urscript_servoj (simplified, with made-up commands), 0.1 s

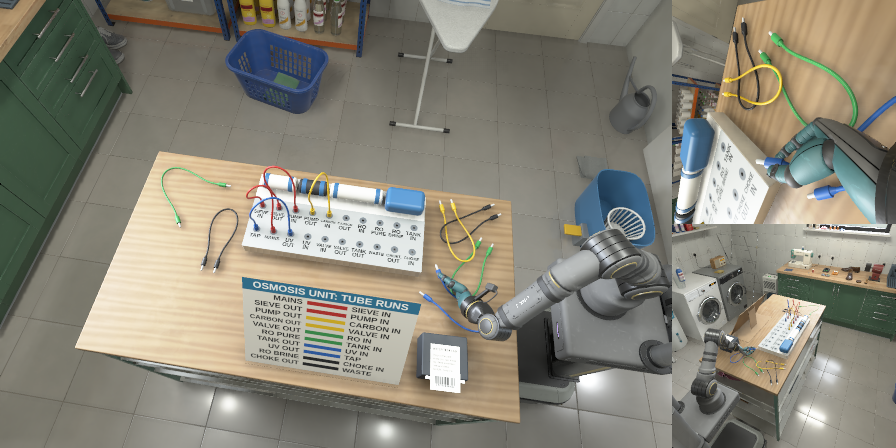R joints -10 40 18 108 -84 66 -76, 524 17 56, 83 -56 -5, -32 -39 -87, 3, tips 13 28 105, 13 50 106, 5 38 53. Torso joints 566. Base. Camera 790 469 1191, 5 -45 -89, -99 -14 2
servoj([-0.1772, 0.6975, 0.3222, 1.8864, -1.4715, 1.1580, -1.3188])
rq_move(246)
set_thumb([0.013, 0.028, 0.105])
set_index([0.013, 0.050, 0.106])
set_middle([0.005, 0.038, 0.053])
set_torso([0.566])
set_base([0.000, 0.000, 0.0000])

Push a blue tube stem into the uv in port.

servoj([-0.1863, 0.6965, 0.3263, 1.8326, -1.4209, 1.1706, -1.0927])
rq_move(255)
set_thumb([0.015, 0.039, 0.101])
set_index([0.015, 0.037, 0.102])
set_middle([0.005, 0.038, 0.052])
